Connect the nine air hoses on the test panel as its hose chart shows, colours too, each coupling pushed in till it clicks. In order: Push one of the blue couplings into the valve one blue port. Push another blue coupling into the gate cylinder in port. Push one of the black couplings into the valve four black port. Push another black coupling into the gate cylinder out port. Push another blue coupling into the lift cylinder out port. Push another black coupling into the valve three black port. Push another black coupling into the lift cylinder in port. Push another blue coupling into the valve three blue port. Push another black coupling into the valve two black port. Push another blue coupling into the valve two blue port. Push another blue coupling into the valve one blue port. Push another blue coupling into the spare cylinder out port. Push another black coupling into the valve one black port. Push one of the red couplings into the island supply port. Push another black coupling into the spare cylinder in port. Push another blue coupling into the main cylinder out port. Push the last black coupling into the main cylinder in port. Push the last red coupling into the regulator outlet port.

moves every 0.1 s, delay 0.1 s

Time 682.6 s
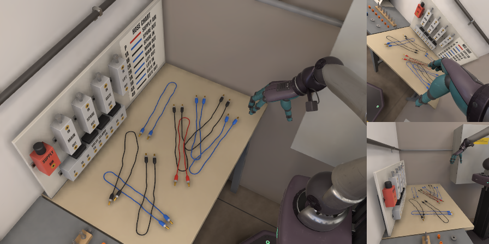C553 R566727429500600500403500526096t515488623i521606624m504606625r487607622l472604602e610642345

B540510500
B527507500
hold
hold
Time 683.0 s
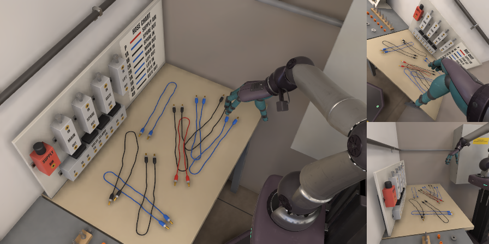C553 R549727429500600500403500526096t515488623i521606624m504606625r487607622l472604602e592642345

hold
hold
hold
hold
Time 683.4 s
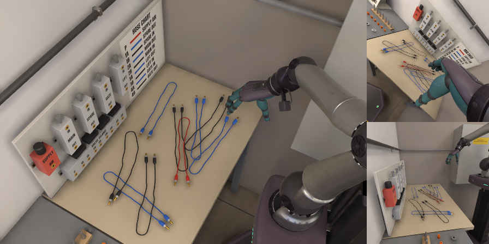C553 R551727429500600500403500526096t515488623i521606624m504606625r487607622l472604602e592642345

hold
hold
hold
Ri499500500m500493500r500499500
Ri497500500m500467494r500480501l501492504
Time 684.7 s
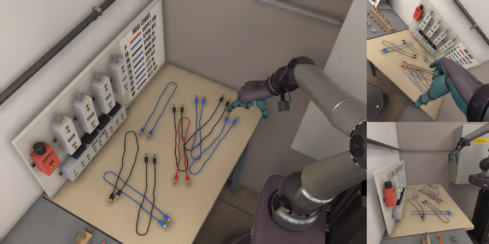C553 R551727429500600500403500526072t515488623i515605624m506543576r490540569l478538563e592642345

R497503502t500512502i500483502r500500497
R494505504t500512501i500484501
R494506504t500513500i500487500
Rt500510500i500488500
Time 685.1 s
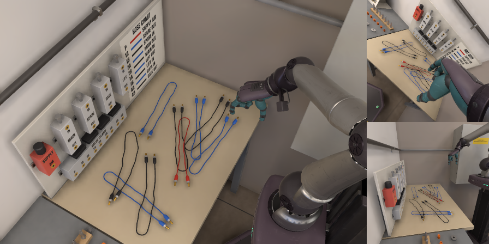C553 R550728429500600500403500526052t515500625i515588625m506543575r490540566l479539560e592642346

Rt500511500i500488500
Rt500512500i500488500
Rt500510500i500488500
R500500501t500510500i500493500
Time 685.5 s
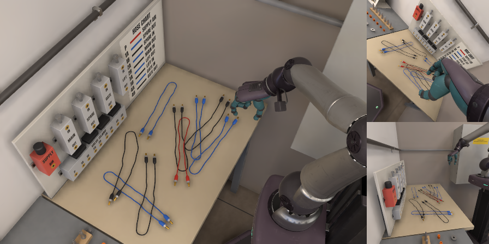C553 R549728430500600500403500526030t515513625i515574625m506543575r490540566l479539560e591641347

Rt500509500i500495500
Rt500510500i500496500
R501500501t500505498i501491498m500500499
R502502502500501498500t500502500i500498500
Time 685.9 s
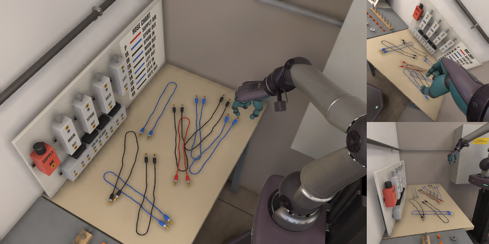C553 R549729430500600500403500526015t515525625i515567626m506543575r490540566l479539560e591641347

R505506505500503496500t500507498i500493498
R508510510500505492500t501519495i502484495m500500497r500500497l500500497
R511514514500507489500t499500500i500501500m500500501r500500501l500499500
R515517519500508486500t500495502i499509502r500500501l500500501
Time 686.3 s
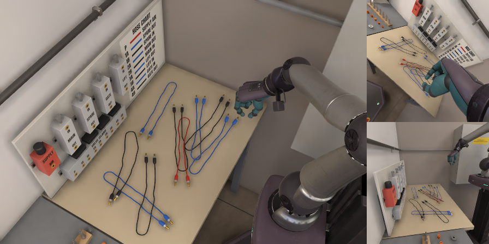C553 R551730432505600500404505529000t516537621i517553622m506543572r490540564l479539558e590641348

R519519524501510484500
R522521529503511481500t500497501i499505501
R523522534505512479500
R524522540508512478500
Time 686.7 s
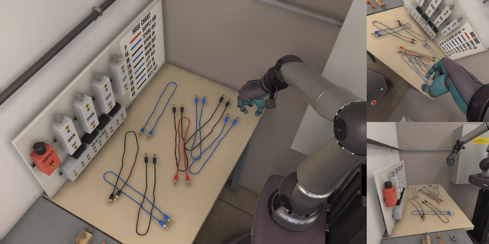C553 R557736439522598500410520539011t515528624i515565625m506543575r490540566l479539560e586640354

R523521545511511478500
R521519551514510479500
R516517555517508480500
R508516559519506482500
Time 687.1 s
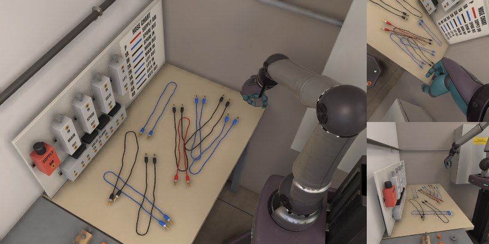C553 R565743453544590506422535552011t515528624i515565625m506543575r490540566l479539560e580639364

R498516562521502485500e471507543
R486518563522497489500e470510545
R473521561521492494500e470513547
R459526557520488500500e470516548
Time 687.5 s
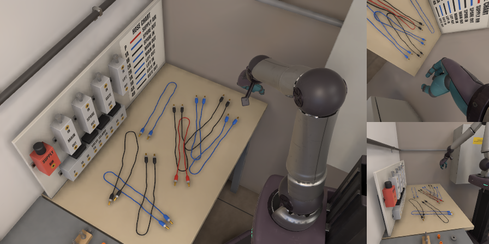C553 R565747473558579522429534562011t515528624i515565625m506543575r490540566l479539560e571641376

R446530552517484506500e469520548
R431532548514480514500e470523549
R421529544511478523500
R415522540507478531500e480527548
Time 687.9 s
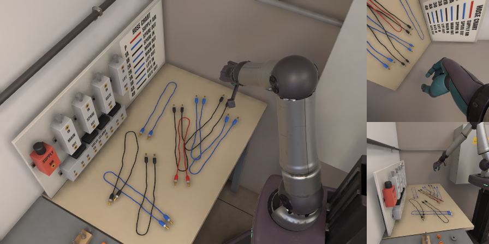C553 R548756490548576544419519555011t515528624i515565625m506543575r490540566l479539560e562646391

R416513533501478538500e486528546
R422505523494479541500e492528544
R429503510485480540500e496528542
R437506496477481536500e497528540
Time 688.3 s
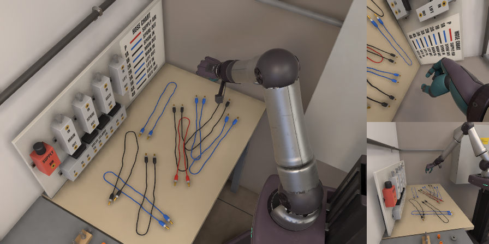C553 R521761501506586551408486536011t515528624i515565625m506543575r490540566l479539560e556655405

R445511484471483530500e497529537
R453516475467486524500
R460520470464488518500
R467522468463491513500e496530529
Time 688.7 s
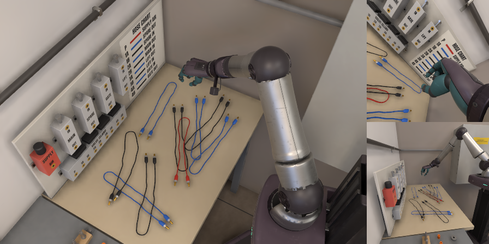C553 R502765495472593522410466527011t515528624i515565625m506543575r490540566l479539560e555663417

R474522467463492508500e496529526
R480521467464493505500e497528524
R486519468465494502500e497526521
R490518470467495499500e497525519
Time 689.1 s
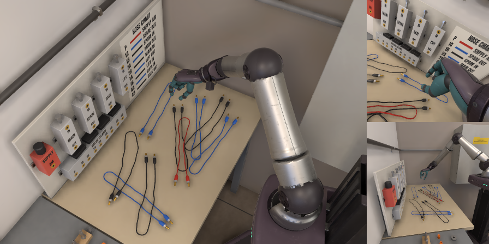C553 R493771484463591483410470532011t515528624i515565625m506543575r490540566l479539560e553672425

R494516473469496497500e498524517
R497515476472497495500e498522515
R499513479475497494500e498520513
R501511482479498494500e498517511
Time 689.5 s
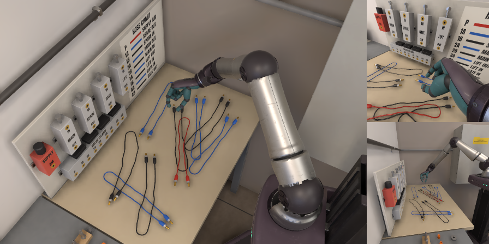C553 R492776475467582453408484536011t515528624i515565625m506543575r490540566l479539560e552679430

R501508484483498495500e499515509
R502507487486499495500e499512507
R502505490489499496500e500509505
R502503493493499497500
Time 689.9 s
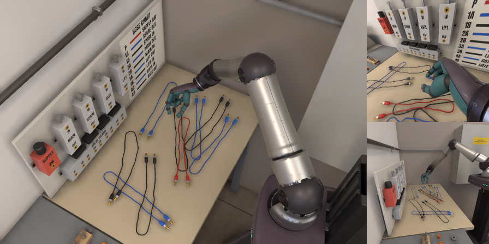C553 R492779470473573438407496536011t515528624i515565625m506543575r490540566l479539560e552684433

hold
hold
R501499498499500500500
hold
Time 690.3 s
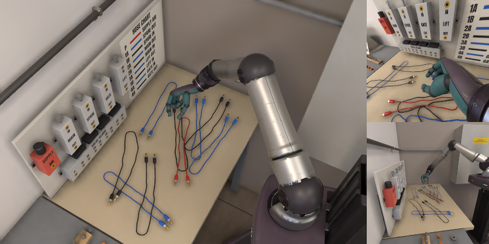C553 R492780469475571434406500535011t515528624i515565625m506543575r490540566l479539560e552685434

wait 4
R501499498
hold
hold
hold
R500488499
R498482501
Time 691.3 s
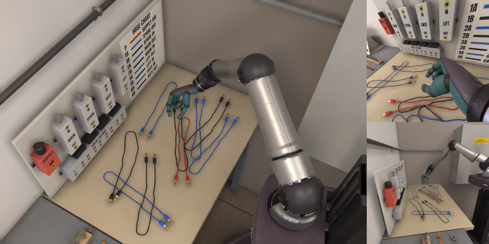C553 R492780468475571434407500536011t515528624i515565625m506543575r490540566l479539560e552685434

R490490506
R482508513
R473529518
R469541522
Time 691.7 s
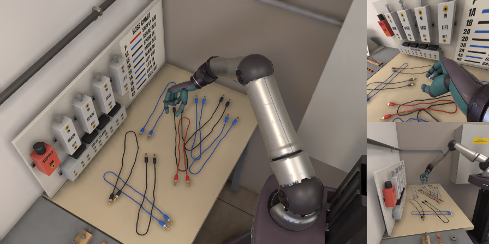C553 R489778471475571434407500535011t515528624i515565625m506543575r490540566l479539560e551685434

R466547525
R466548527
R468546523
R471543516
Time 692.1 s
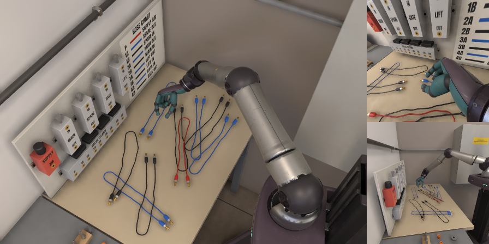C553 R479792479475570433406500535011t515528624i515565625m506543575r490540566l479539560e545703439

R478535505
R484526497
R491516494e497513499
Re501506501
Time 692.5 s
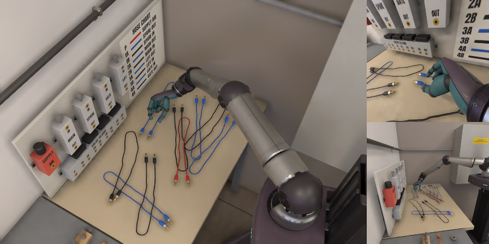C553 R471803481475570433406500535011t515528624i515565625m506543575r490540566l479539560e541720440

hold
hold
hold
hold
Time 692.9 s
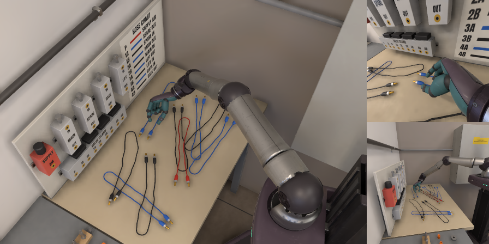C553 R471805480475571434407500535011t515528624i515565625m506543575r490540566l479539560e542721441

R497503492
R494508486
R491515479
R491520477
R492523480
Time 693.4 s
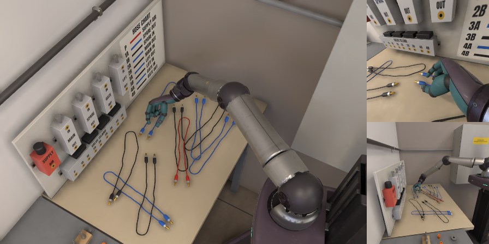C553 R469807477475571434407500535011t515528624i515565625m506543575r490540566l479539560e540721440

R494523484
R497518490
R499512494
hold
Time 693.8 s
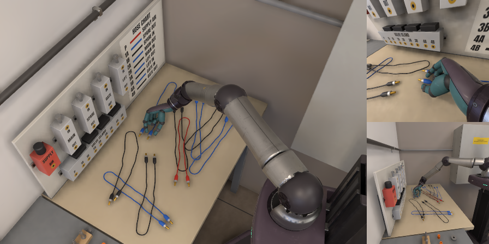C553 R467814472475571434406500535011t515528624i515565625m506543575r490540566l479539560e538723439

hold
hold
Rt499505500i500496500
hold
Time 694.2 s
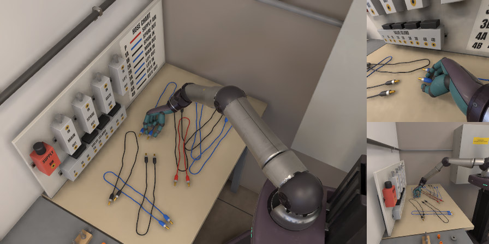C553 R467815472475571434407500536011t516528624i515565625m506543575r490540566l479539560e538724439

Ri500496500
Rt499505500i500496500
Ri500496500
Rt499505500i501495500
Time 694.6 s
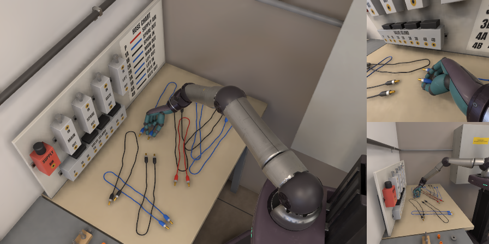C553 R467815472475571434407500535004t516533625i516561625m506543575r490540566l479539560e538724439

Rt499501500i500499500
Rt499506498i501495498m500500499r500500499l500500499
Rt499510496i501491496m500500497r500500497l500500497
Rt500513496i502488496l501500497
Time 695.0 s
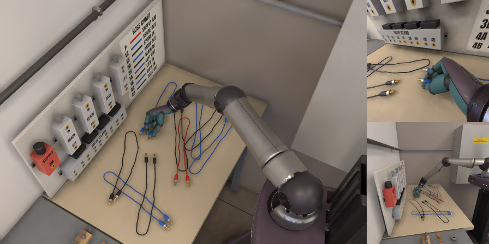C553 R467815472475571434407500535002t516534625i516559625m506543574r490540566l479539559e538724439

Rm500500497r500500497
Rt500512496m500500497r500500497l501501498
Rm500500497l500500498
Rm500500497r500500497l500500498
Rm500500497r500500497l500500498
hold
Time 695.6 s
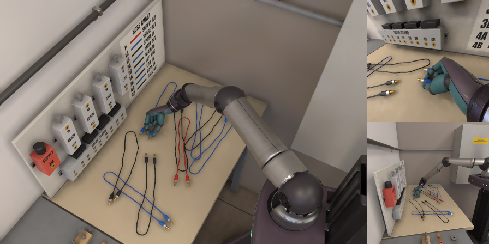C553 R467815472475571434407500536001t517535624i516558625m506543569r490540561l479540555e538724439

Rm500500497r500501497l500501498
hold
Rm500500497l500501498
hold
Rm500501498r499501499l500501499
R500498499t500514495i502488495
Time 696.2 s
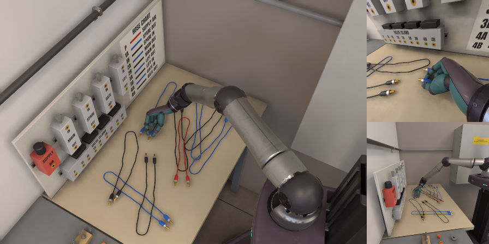C553 R467815472475571434407500536001t517535624i516558625m506544564r490541557l478541552e538724439

R501488498500501500500t500515495i502487495m500501499r500502499
R502478496500503500500
R507470489500509501500t501510497i501491497
R512471481499516501500t501506498i500495498e516439498
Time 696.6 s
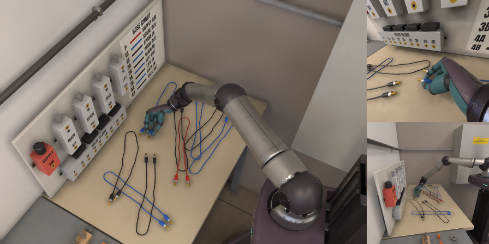C553 R467812472474571434407500537001t516536624i517558625m506545563r490543556l478542551e538721439

R515480474498521501500m500500501r499500501
R517492471498524501500
R516501470498525501500
R515504472499525501500
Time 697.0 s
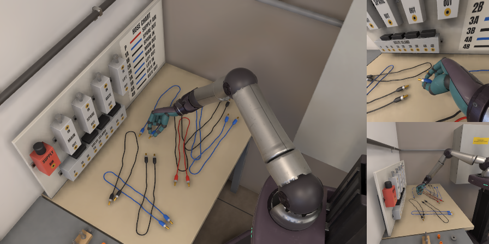C553 R471806465459569440417499556002t516535624i516559625m506545563r490543557l478542551e544704439

R514504474499525500500
R512503476499525500500
R510502478499526500500
R508501481499526500500
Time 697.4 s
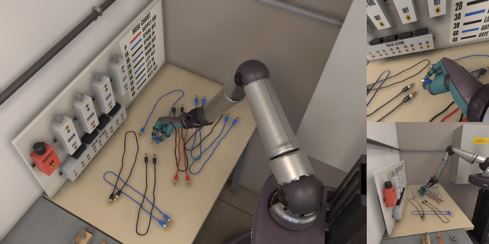C553 R474807458443568453436499576002t516535624i516559625m506545564r489543557l478542551e551696439

R506501484500526499500
R504500487500526499500
R502500489500526499500t502507498i501493498m500500501l501499501
R500500491500527499500t502509498i501491498m500499500l501500500
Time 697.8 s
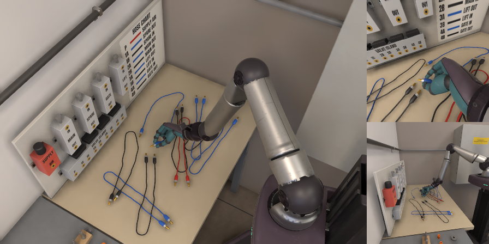C553 R475808454433568469459500591002t515535624i516559625m506545564r489543557l478542551e550692437

R498500494500527499500t503510497i502490497m500500499
R495500495501527499500t503511496i502488496r500500499l500500499
R492500497501527500500t502513495i502487495
R489499498501527500500t502514495i502485495
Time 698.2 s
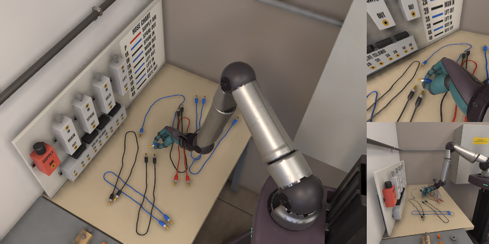C553 R474808453428568489485500599001t517536624i516559625m507545563r490543556l478542551e540690431

R485497500500527500500
R481496503500527500500
R475493508500527499500
R469490513500526498500
